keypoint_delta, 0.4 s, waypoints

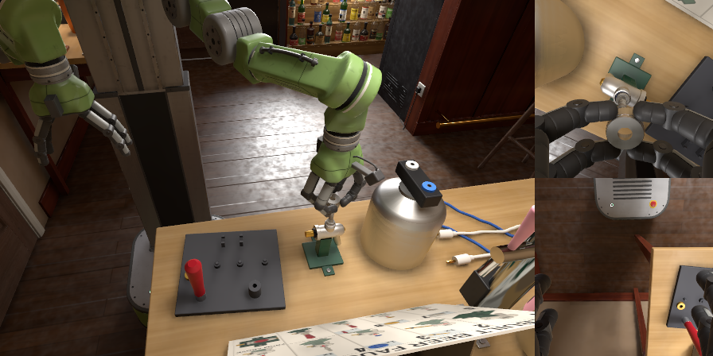R -352 390 515, 0 100 0, 98 0 20, 126, tips 18 -74 147, 18 74 147, -18 74 147, -18 -74 147. L 129 475 451, 3 100 -1, -81 2 -59, 11, tips 19 14 130, 18 -13 131, -18 -10 130, -18 11 131. Base. Camera 644, 0 67 74, 100 0 0

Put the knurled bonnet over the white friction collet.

R500500500500500500500500500 L505500501511500504493501491t500497498i500507496m500501500r500498499 B500500500
